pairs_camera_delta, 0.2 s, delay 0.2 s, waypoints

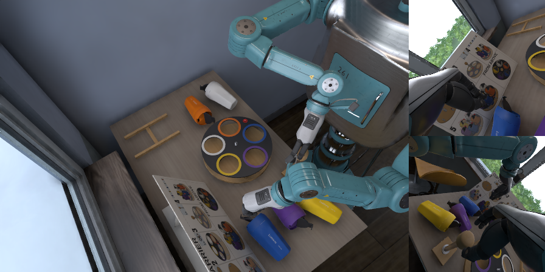R 322 37 896, 12 54 83, -61 70 -36, 62, tips 15 9 124, 21 85 125, 5 85 125. L 149 214 814, 12 54 83, 98 -18 -2, 0, tips 15 -38 125, 21 -49 125, 4 -51 126. Base. Camera 1015, -12 -54 -83

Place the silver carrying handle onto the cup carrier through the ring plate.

R: position x=+4 y=+19 z=+30 rotation rx=+0.2 ry=-0.2 rz=+0.2 grip=+1 thumb thumb_x=+0 thumb_y=+0 thumb_z=+0 index index_x=+0 index_y=+0 index_z=+0 middle middle_x=+0 middle_y=-1 middle_z=+0 | L: position x=+1 y=+0 z=+0 rotation rx=+0.0 ry=+0.0 rz=-0.1 thumb thumb_x=+0 thumb_y=-5 thumb_z=-1 index index_x=+0 index_y=+1 index_z=+0 middle middle_x=+0 middle_y=+1 middle_z=-1 | base forward=+0 left=+0 turn_left=+0.0
